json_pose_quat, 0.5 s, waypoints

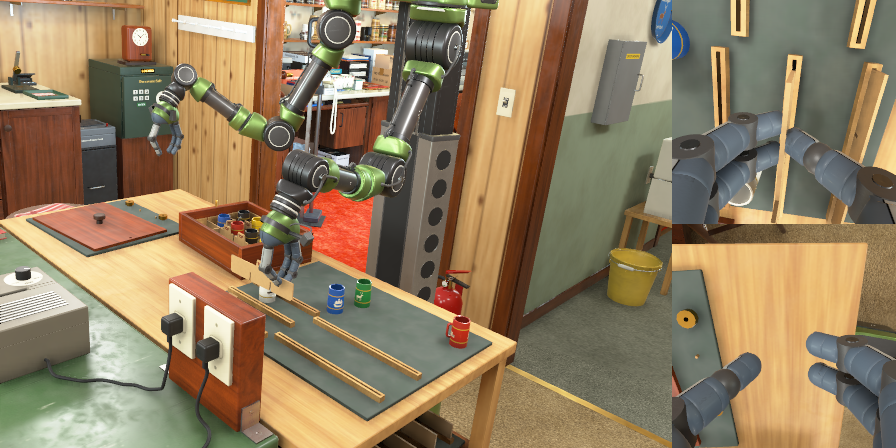R 555 -433 168, 0 0 -100, -96 -27 0, 30, tips 0 -24 146, 12 23 147, -12 23 147. L 643 433 104, -8 -2 -100, 98 19 -8, 0, tips 0 7 144, 12 -7 146, -12 -7 146. Base. Camera 1301 1477 675, -57 -75 -34, -81 58 9
{"right": {"position": [0.555, -0.433, 0.168], "rotation": [0.000, 0.797, -0.604, 0.001], "gripper": 0.030, "thumb": [0.000, -0.024, 0.146], "index": [0.012, 0.023, 0.147], "middle": [-0.012, 0.023, 0.147]}, "left": {"position": [0.643, 0.433, 0.104], "rotation": [0.027, -0.636, -0.770, 0.032], "gripper": 0.000, "thumb": [0.000, 0.007, 0.144], "index": [0.012, -0.007, 0.146], "middle": [-0.012, -0.007, 0.146]}, "base": [0.000, 0.000, 0.000]}

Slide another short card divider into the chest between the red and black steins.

{"left": {"position": [0.634, 0.366, 0.155], "rotation": [0.036, -0.742, -0.668, 0.033], "thumb": [0.000, -0.017, 0.129], "index": [0.012, 0.012, 0.136], "middle": [-0.012, 0.015, 0.135]}}
